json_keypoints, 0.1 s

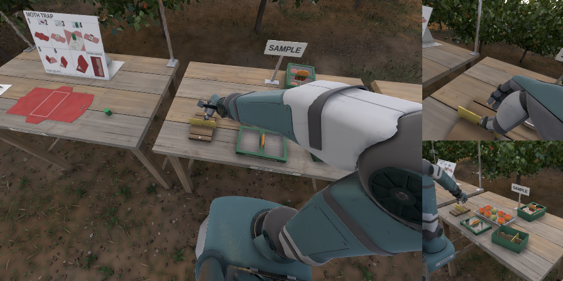R 443 281 98, 0 47 -88, 100 1 0, 27, tips 15 26 124, 21 68 125, 4 68 125. Base. Camera 8 185 594, 53 9 -84, 17 -98 0
{"arm": {"points": [443.6, 225.2, 204.5, 419.6, 281.3, 98.5, 466.5, 281.5, 98.4], "thumb": [14.9, 25.9, 124.1], "index": [21.3, 68.1, 124.9], "middle": [3.6, 67.6, 125.3]}, "base": [0.0, 0.0, 0.000]}

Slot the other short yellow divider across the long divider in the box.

{"arm": {"points": [443.6, 223.8, 181.7, 423.8, 279.7, 75.6, 462.6, 279.8, 75.5], "thumb": [14.9, 29.8, 124.1], "index": [21.3, 65.2, 124.9], "middle": [3.6, 62.7, 125.2]}}
